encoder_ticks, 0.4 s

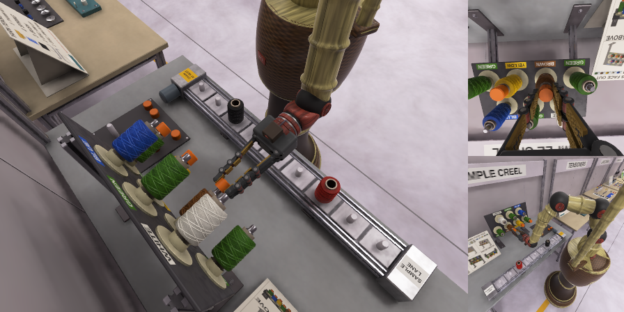R joints -58 24 53 88 43 -67 -10, 539 481 271, 93 29 -21, -30 95 0, 31. Torso joints 438. Base. Camera 617 723 820, -19 -47 -86, -91 41 -2
1389,2326,2651,3048,2542,1284,1934,31,438,0,0,2048

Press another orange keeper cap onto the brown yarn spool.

1405,2347,2642,3023,2528,1298,1927,17,438,0,0,2048
